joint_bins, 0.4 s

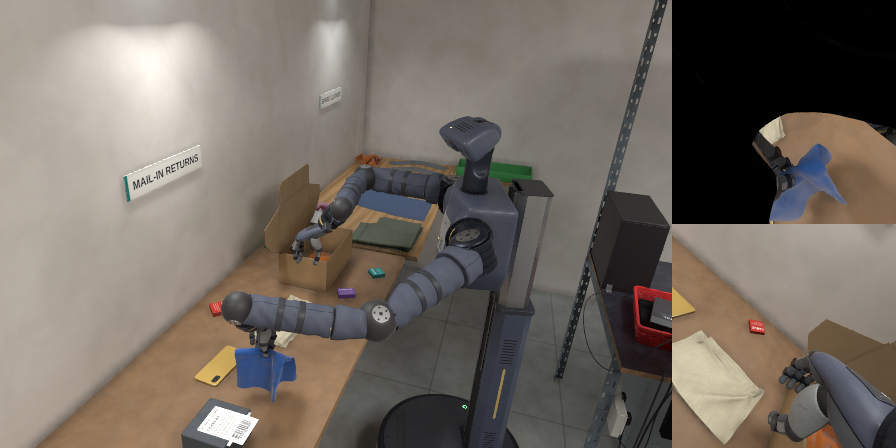R joints 89 23 -90 106 51 -90 91, 547 -29 973, 2 0 -100, 99 -13 2, 40, tips 15 19 124, 21 75 125, 4 74 125, -12 75 121, -27 76 110. L joints 67 44 -42 46 94 -109 -99, 572 399 941, 0 -2 -100, 19 98 -2, 0, tips 15 -37 125, 22 -51 126, 3 -52 126, -13 -47 122, -28 -49 109. Torso joints 674. Base. Camera 305 1367 1742, 10 -91 -41, -99 -12 3

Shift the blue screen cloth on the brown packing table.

128 128 128 128 128 128 128 107 128 128 128 128 128 128 128 128 128 128 128 128 128 128 128 129 128 128 127 128 128 127 0 128 128 128 128 128 128 128 128 128 128 128 128 128 128 128 128 128 128 128
